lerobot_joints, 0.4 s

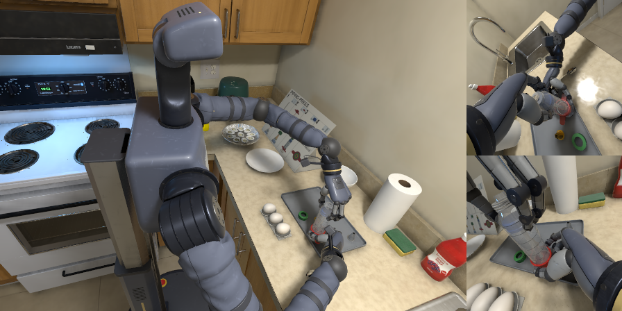R joints 24 33 -42 90 80 -33 23, 544 -51 960, -12 82 -56, 99 15 0, 31, tips 16 16 124, 16 78 126, 6 45 63, -10 43 56, -22 42 51. L joints 79 21 -86 83 95 -54 -24, 541 -46 1069, 0 0 -100, -14 99 0, 38, tips 15 -21 124, 24 -73 125, 6 -74 125, -10 -42 56, -22 -41 51. Torso joints 830. Base. Camera 50 -524 1719, 21 77 -61, 97 -20 9
{"right_j1.pos": 24.4, "right_j2.pos": 33.3, "right_j3.pos": -41.6, "right_j4.pos": 89.8, "right_j5.pos": 79.7, "right_j6.pos": -33.0, "right_j7.pos": 23.1, "right_grip.pos": 32, "right_thumb_x.pos": 15.8, "right_thumb_y.pos": 15.5, "right_thumb_z.pos": 124.3, "right_index_x.pos": 15.9, "right_index_y.pos": 77.5, "right_index_z.pos": 125.6, "right_middle_x.pos": 6.1, "right_middle_y.pos": 44.6, "right_middle_z.pos": 62.9, "right_ring_x.pos": -10.4, "right_ring_y.pos": 42.9, "right_ring_z.pos": 55.7, "right_little_x.pos": -22.0, "right_little_y.pos": 41.8, "right_little_z.pos": 50.7, "left_j1.pos": 79.3, "left_j2.pos": 21.0, "left_j3.pos": -86.2, "left_j4.pos": 83.5, "left_j5.pos": 94.7, "left_j6.pos": -54.3, "left_j7.pos": -24.3, "left_grip.pos": 39, "left_thumb_x.pos": 15.2, "left_thumb_y.pos": -20.6, "left_thumb_z.pos": 124.1, "left_index_x.pos": 23.8, "left_index_y.pos": -72.7, "left_index_z.pos": 124.9, "left_middle_x.pos": 6.4, "left_middle_y.pos": -74.1, "left_middle_z.pos": 125.0, "left_ring_x.pos": -10.0, "left_ring_y.pos": -42.3, "left_ring_z.pos": 56.0, "left_little_x.pos": -21.8, "left_little_y.pos": -41.4, "left_little_z.pos": 51.1, "t1.pos": 829.8, "forward.pos": 0.0, "left.pos": 0.0, "turn_left.pos": 0.0}

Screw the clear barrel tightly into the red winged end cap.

{"right_j1.pos": 24.5, "right_j2.pos": 33.2, "right_j3.pos": -41.7, "right_j4.pos": 89.5, "right_j5.pos": 79.8, "right_j6.pos": -33.0, "right_j7.pos": 22.8, "right_grip.pos": 17, "right_thumb_x.pos": 14.7, "right_thumb_y.pos": 36.5, "right_thumb_z.pos": 120.3, "right_index_x.pos": 17.6, "right_index_y.pos": 56.4, "right_index_z.pos": 121.6, "right_middle_x.pos": 6.1, "right_middle_y.pos": 44.6, "right_middle_z.pos": 62.9, "right_ring_x.pos": -10.6, "right_ring_y.pos": 43.2, "right_ring_z.pos": 55.3, "right_little_x.pos": -21.4, "right_little_y.pos": 41.0, "right_little_z.pos": 51.3, "left_j1.pos": 78.1, "left_j2.pos": 19.2, "left_j3.pos": -83.8, "left_j4.pos": 78.8, "left_j5.pos": 100.3, "left_j6.pos": -58.9, "left_j7.pos": -37.6, "left_grip.pos": 24, "left_thumb_x.pos": 15.6, "left_thumb_y.pos": -43.9, "left_thumb_z.pos": 118.1, "left_index_x.pos": 22.7, "left_index_y.pos": -62.0, "left_index_z.pos": 122.4, "left_middle_x.pos": 6.3, "left_middle_y.pos": -62.1, "left_middle_z.pos": 121.9, "left_ring_x.pos": -10.1, "left_ring_y.pos": -42.5, "left_ring_z.pos": 55.7, "left_little_x.pos": -21.4, "left_little_y.pos": -41.4, "left_little_z.pos": 51.1, "t1.pos": 829.6, "forward.pos": 0.2, "left.pos": 0.0, "turn_left.pos": 0.0}
